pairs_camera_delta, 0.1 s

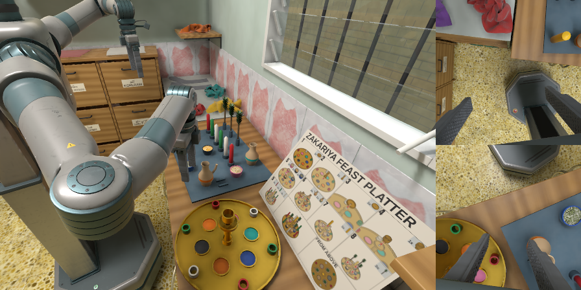R -99 87 732, 0 82 57, 19 -56 81, 67. L -399 -366 1063, 0 82 57, 51 49 -70, 128. Base. Camera 633, 0 -82 -57

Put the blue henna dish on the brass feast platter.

R: position x=-28 y=-17 z=+69 rotation rx=+0.0 ry=-9.1 rz=-6.2 | L: position x=+0 y=+0 z=+0 rotation rx=-0.1 ry=+0.0 rz=+0.0 | base forward=+0 left=+0 turn_left=+0.0
